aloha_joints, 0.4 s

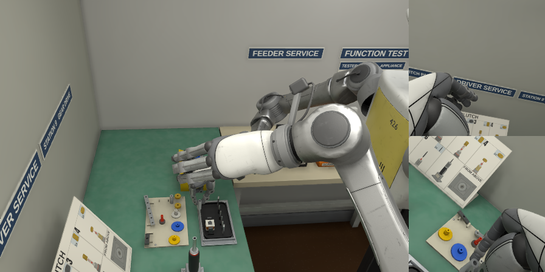R joints 40 41 -66 113 16 -70 67, 604 -94 917, 5 1 -100, 97 25 5, 1, tips 16 38 135, 18 62 136, 7 48 68, -12 46 60. L joints 45 75 -6 135 68 -79 105, 587 265 1394, 34 -66 -67, -90 -43 -3, 104, tips 9 10 133, 25 -112 135, 7 -113 135, -11 -113 131. Torso joints 833. Camera 600 762 1776, 0 -83 -56, -100 -2 4
[0.786, 1.304, -0.112, 2.352, 1.193, -1.380, 1.831, 1.00, 0.009, 0.010, 0.133, 0.025, -0.112, 0.135, 0.007, -0.113, 0.135, -0.011, -0.113, 0.131, 0.702, 0.715, -1.160, 1.979, 0.273, -1.219, 1.176, 0.01, 0.016, 0.038, 0.135, 0.018, 0.062, 0.136, 0.007, 0.048, 0.068, -0.012, 0.046, 0.060, 0.833]

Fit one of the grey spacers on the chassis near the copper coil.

[0.791, 1.304, -0.115, 2.349, 1.194, -1.382, 1.831, 1.00, 0.009, 0.010, 0.133, 0.025, -0.112, 0.135, 0.007, -0.113, 0.135, -0.011, -0.113, 0.131, 0.631, 0.589, -1.236, 2.112, 0.095, -1.502, 1.348, 0.00, 0.017, 0.047, 0.132, 0.019, 0.052, 0.133, 0.007, 0.048, 0.068, -0.012, 0.047, 0.060, 0.832]
